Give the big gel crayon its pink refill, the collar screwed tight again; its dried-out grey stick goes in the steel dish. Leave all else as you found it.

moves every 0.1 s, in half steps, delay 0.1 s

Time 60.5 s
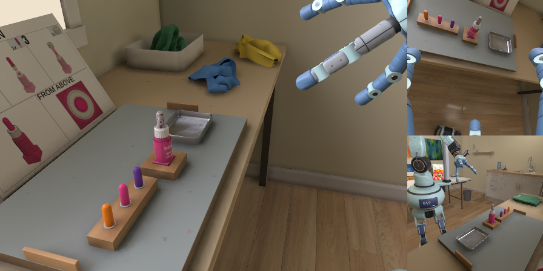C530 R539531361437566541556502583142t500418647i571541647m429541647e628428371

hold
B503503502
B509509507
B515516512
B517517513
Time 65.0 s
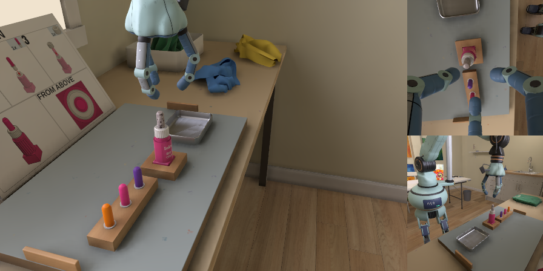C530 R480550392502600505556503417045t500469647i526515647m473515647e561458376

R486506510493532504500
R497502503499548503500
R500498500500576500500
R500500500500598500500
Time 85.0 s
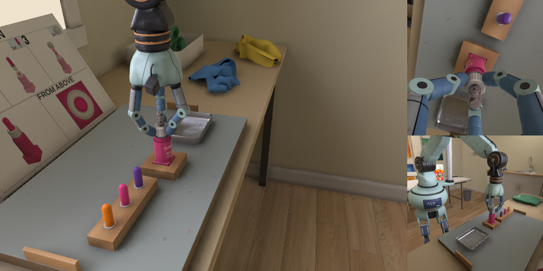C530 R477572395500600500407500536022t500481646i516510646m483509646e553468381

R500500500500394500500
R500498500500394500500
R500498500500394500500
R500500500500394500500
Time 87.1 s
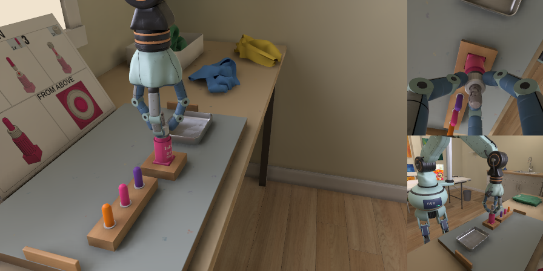C530 R478572395500600500585500447023t500481646i517510646m483510646e553468381

R500500500500556500500t500496500i504502500m497502500
R500500500500580500500m497502500
R500500500500596500500i503502500
R500500500502604499500t500498500m498501500
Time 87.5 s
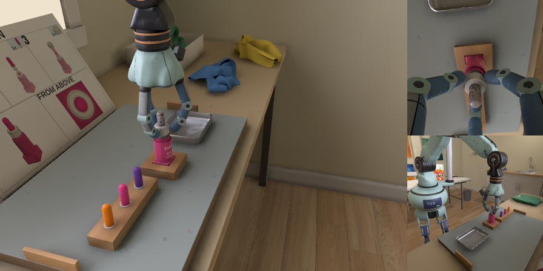C530 R478572395500600500552500414030t500477646i521511647m480512646e553468381

R500500500502604499500i501501500m498501500
R500500500500602500500t500498500
R500500500500604500500t500499501
R500500500500604500500
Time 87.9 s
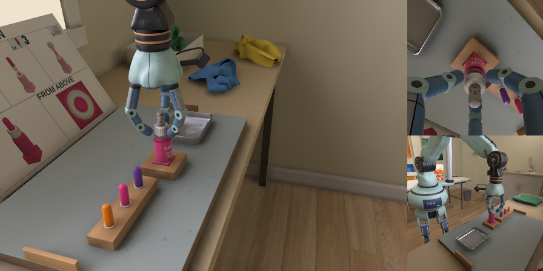C530 R478572395500600500477500403034t500475646i522512647m479513646e553468381

R500500500500604500500m499500500
R500500500500604500500
R500500500500604500500
R500500500500602500500
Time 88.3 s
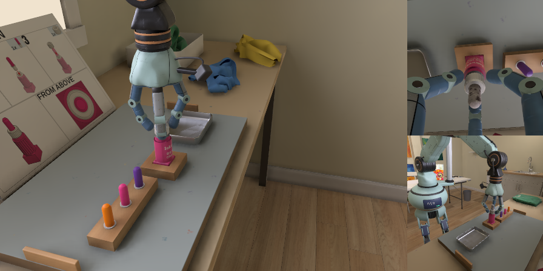C530 R478572395500600500415500447035t500475647i522512647m478513646e553468381

R500500500499604498500
R500500500499604498500
R500500500500604500500
R500500500502604499500
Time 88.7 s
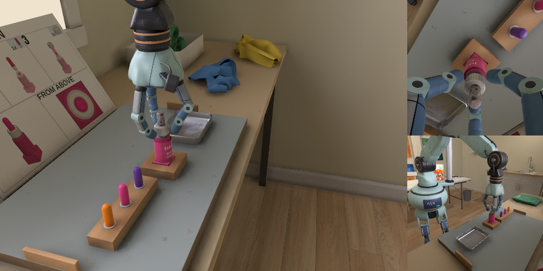C530 R478572394500600500402500522035t500475647i522512647m478513646e553469381

R500500500502606499500
R500500500500604500500
R500500500500604500500
R500500500500602500500
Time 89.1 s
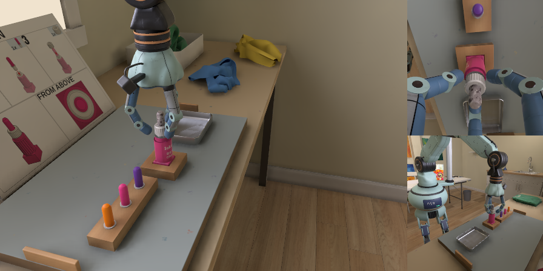C530 R478572394500600500446500584035t500475647i522512647m478513646e553468381

R500500500502604499500
R500500500502604499500
R500500500500604500500
R500500500500604500500
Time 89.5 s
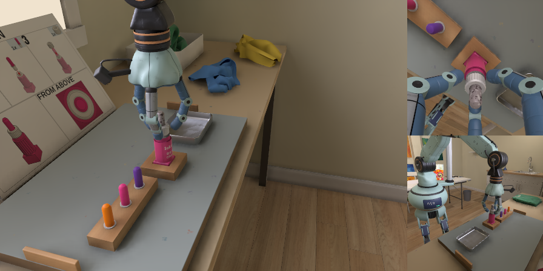C530 R478572394500600500521500598035t500475647i522512647m478513646e553469381

R500500500502602499500
R500500500502604499500
R500500500500600500500
R500500500500586500500
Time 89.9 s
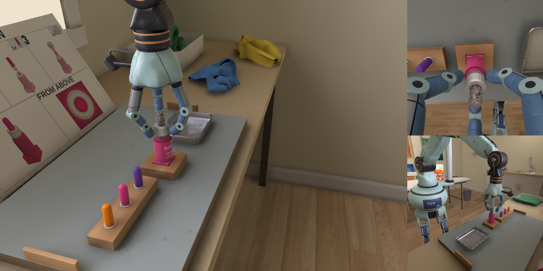C530 R478572394500600500583500555035t500475647i522512647m478513646e553469381

R500500500502566499500
R500500500502536499500
R500500500500512500500
hold
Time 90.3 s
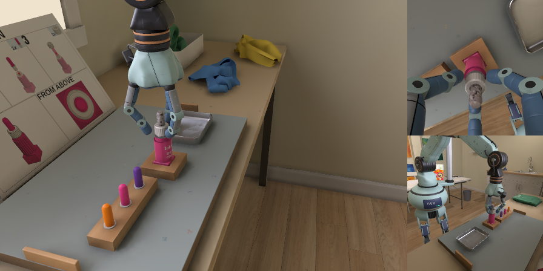C530 R478572395500600500598500519035t500475647i522512647m478513646e553468381

hold
R500500500500498500500t500506500i496498500m504498500
hold
R500500500500496500500t500506500i496498500
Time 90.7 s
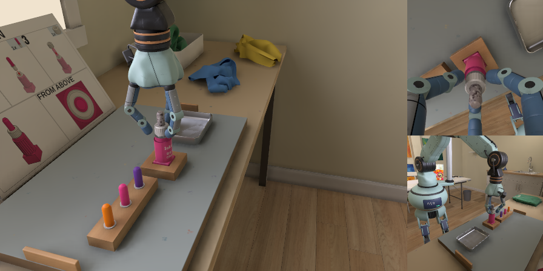C530 R478572395500600500598500519031t500477647i521512647m479512646e553468381

R500500500500492500500t500506500i495498500m504498500
R500500500500476500500t500506500i496498500
R500500500500456500500t500500499i500499500m504498501
R500500500500430500500t500505497i495496497m505497498
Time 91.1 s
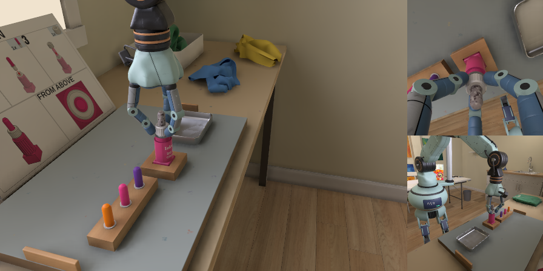C530 R478572395500600500595500531024t500482648i517511647m482511647e553468381

R500500500500408500500t500509496i490493495m510494495
R500500500498398501500t500513494i486491492m513493492
R500500500498394501500
R500498500498392501500
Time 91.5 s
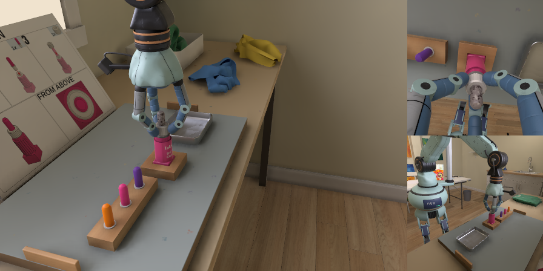C530 R478572395500600500554500584022t500483647i517510646m483510646e553468381

R500498500500394500500t500511495
R500498500500396500500
R500500500498394501500
R500500500498394501500
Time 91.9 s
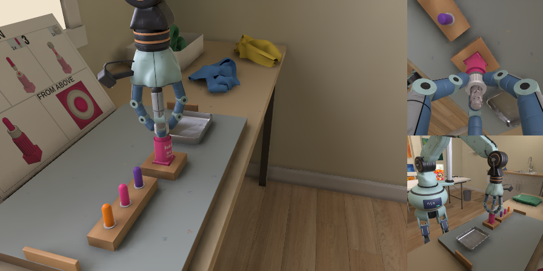C530 R478572394500600500478500598021t500483646i516510646m483510646e553468381

R501500502500396500500
R500498500500396500500
R500498500500394500500
R500500500498394501500
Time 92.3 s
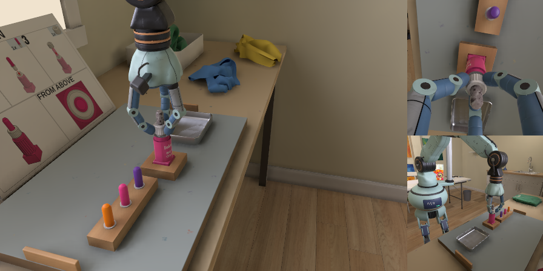C530 R478572395500600500415500553021t500483646i516510646m483510646e553468381

R500500500498394501500
R500500500500394500500
R500498500500394500500
R500498500500396500500
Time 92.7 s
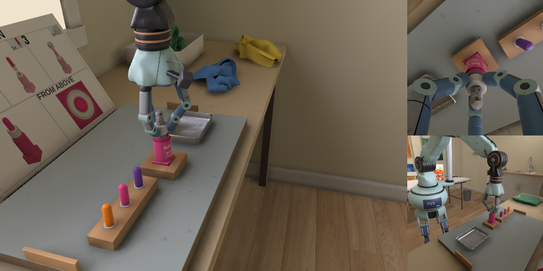C530 R478572395500600500403500477021t500483646i516510646m483510646e553468381

R500500500500394500500
R500500500500396500500
R500500500500394500500
R500500500498394501500
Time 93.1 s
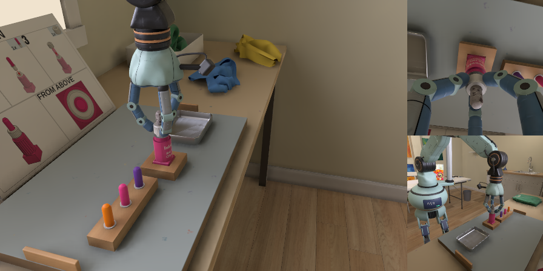C530 R478572395500600500447500415021t500483646i516510646m483510646e553468381

R500498500498396501500
R500498500500394500500
R500498500500396500500
R500500500500396500500
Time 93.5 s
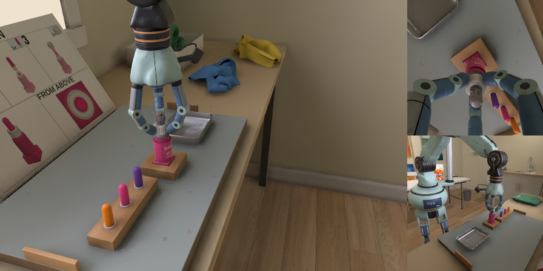C530 R478571395500600500524500403021t500483646i516510646m483510646e553468381

R500500500500398500500
R500500500500414500500
R500500500498434501500
R500498500498464501500
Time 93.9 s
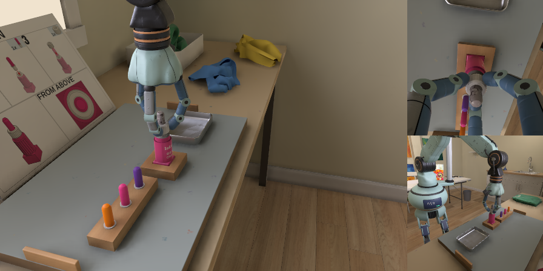C530 R478571395500600500580500440021t500483646i517510646m483510646e553468381

R500494500
R500490500
R500490500
R500494500
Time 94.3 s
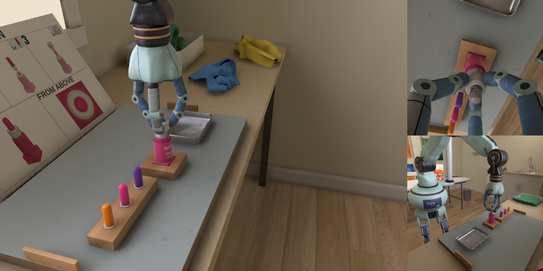C530 R477570395500600500585500448021t500483646i517510646m483510646e554468381

hold
hold
R500484500
R500466500
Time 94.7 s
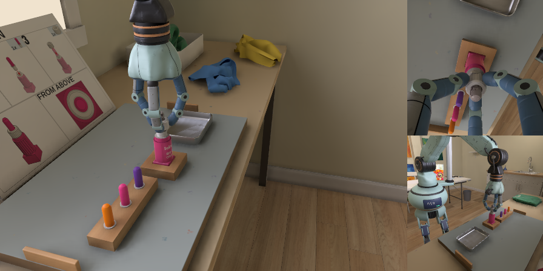C530 R478569395500600499585500448021t500483646i517510646m483510646e554467381

R500450500
R501446497500504500500
R510458484500516500500
R518474469502528499500
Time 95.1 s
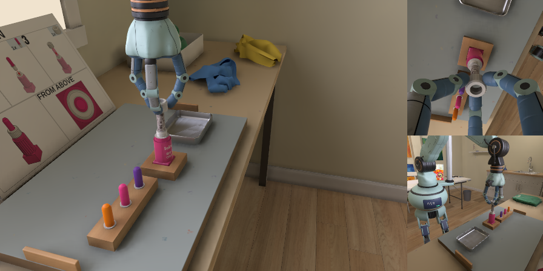C530 R478559394500600500584500446021t500483646i517510646m483510646e557464380

R521490458502534499500
R522500456500536500500
R524506455500536500500
R524506457499536498500
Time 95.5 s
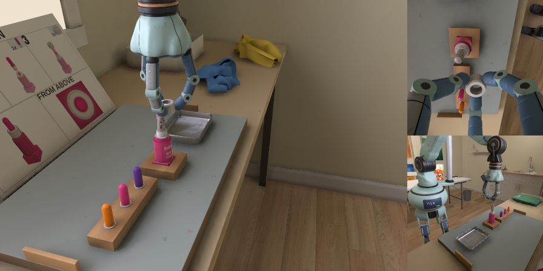C530 R482557385500600500567501426021t500483646i517510646m483510646e561458376

R524506457499538498500
R522512457500538500500
R520534462500536500500
R516556470500532500500
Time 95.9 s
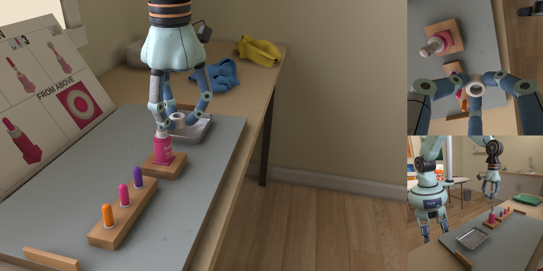C530 R488560376500600500544500410021t500483646i517510646m483510646e563454373

R509576482498524501500
R504586492498518501500
R501588497500516500500
R502584499500512500500
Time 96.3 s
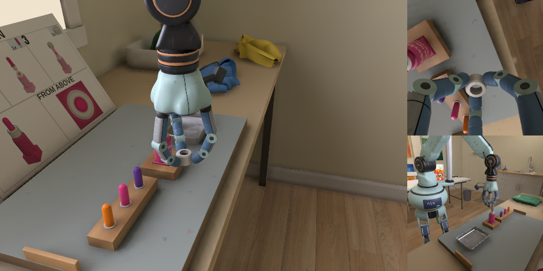C530 R489576373500600500528500404021t500483646i517510646m483510646e559459371

R500570500500508500500
R500552500
R500538500500502500500
R502528499
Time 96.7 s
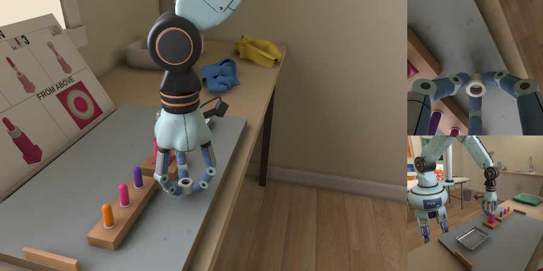C530 R489590373501600500522500403021t500483646i517510646m483510646e553467372

R500516500
R500506500501500502500
hold
Rt500510496i487491493m512491493
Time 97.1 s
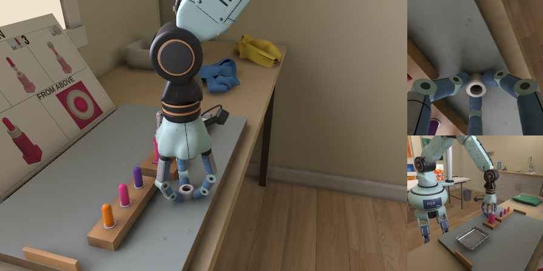C530 R489593373500600500522500402021t500483646i517510646m483510646e551469372

Rt500508497i490493495m509493495
Rt500503499i497498499m503498499
Rt500499500i501501500m499501500
Rt500497500i503502500m498502500
R500500500t500495500i504502500m496502500
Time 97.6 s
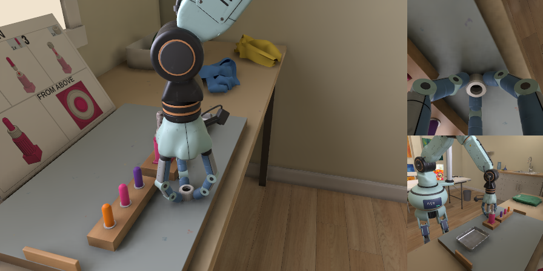C530 R489593373500600500522500402023t500482647i517511647m482511646e551469372

R500488500t500491500i506503500m494503500
R500470500t500491500m496502500
R499446503501500504500t500496500i502501500m498500500
R499426504502498508500
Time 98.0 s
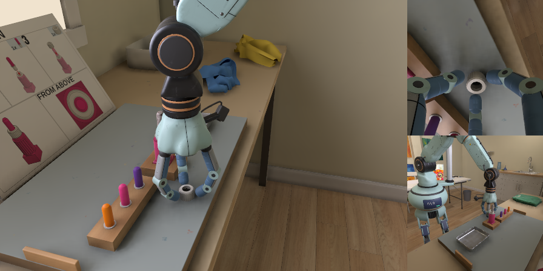C530 R489590373500600500522500402036t500474646i522513646m477514646e553467372

R500410506502496514500i499499500
R499404509503496518500t500501500
R496404514504496520500
R494410521505496522500
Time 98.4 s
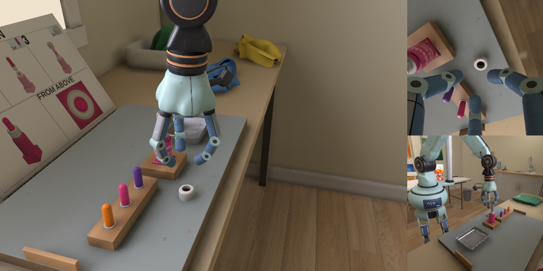C530 R489572374490599502524504403036t500474646i523513646m477513646e563455371

R486428538508494525500
R479450555509494529500
R473478567509494529500
R473500567508496525500
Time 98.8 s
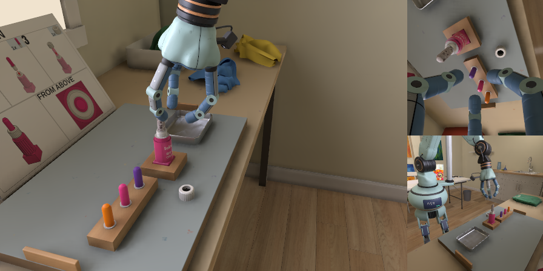C530 R485556382471596506526514404036t500474646i522513646m477513646e574445373

R479508553506496519500
R488506535504498513500
R495502516
R497500505
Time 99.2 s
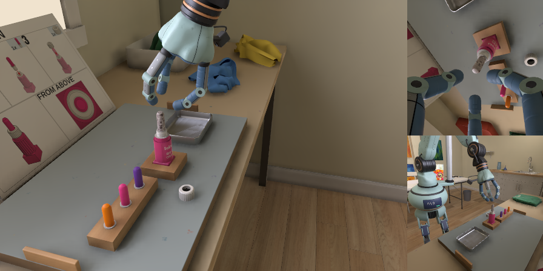C530 R480556394457590509526521406036t500474646i522513646m477513646e575445377

hold
hold
R497512499t500504500i496498500m503499500
R496526499
